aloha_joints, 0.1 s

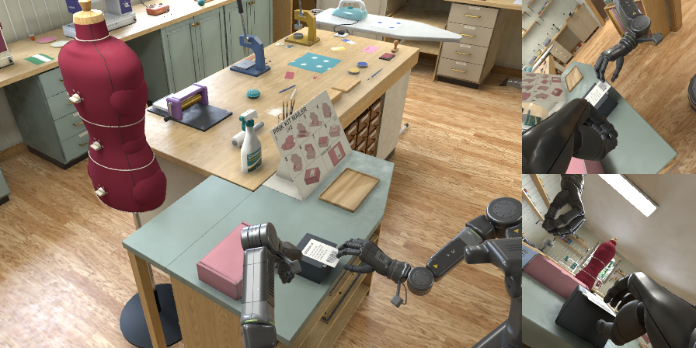R joints 114 35 -120 122 -20 -65 119, 582 -22 918, 75 34 -56, 51 23 83, 30, tips 15 25 125, 21 69 125, 4 70 125, -13 69 122, -27 72 109. L joints 119 44 -85 76 119 -83 -43, 570 202 994, 4 8 -100, -20 98 7, 0, tips 15 -41 124, 21 -51 126, 4 -49 125, -13 -51 121, -27 -53 109. Torso joints 155. Base. Camera -93 692 1920, 69 -44 -58, -55 -84 -2
[2.074, 0.766, -1.483, 1.334, 2.073, -1.446, -0.747, 0.00, 0.015, -0.041, 0.124, 0.021, -0.051, 0.126, 0.004, -0.049, 0.125, -0.013, -0.051, 0.121, -0.027, -0.053, 0.109, 1.990, 0.619, -2.097, 2.133, -0.350, -1.129, 2.079, 0.31, 0.015, 0.025, 0.125, 0.021, 0.069, 0.125, 0.004, 0.070, 0.125, -0.013, 0.069, 0.122, -0.027, 0.072, 0.109, 0.155, 0.000, 0.000, 0.000]

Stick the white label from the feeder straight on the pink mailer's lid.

[2.079, 0.767, -1.481, 1.337, 2.073, -1.448, -0.744, 0.00, 0.016, -0.044, 0.123, 0.021, -0.049, 0.125, 0.004, -0.048, 0.124, -0.013, -0.052, 0.122, -0.028, -0.053, 0.109, 1.994, 0.583, -2.097, 2.072, -0.342, -1.102, 2.100, 0.31, 0.015, 0.025, 0.125, 0.021, 0.069, 0.125, 0.004, 0.070, 0.125, -0.013, 0.069, 0.122, -0.027, 0.071, 0.109, 0.154, 0.000, 0.000, 0.000]
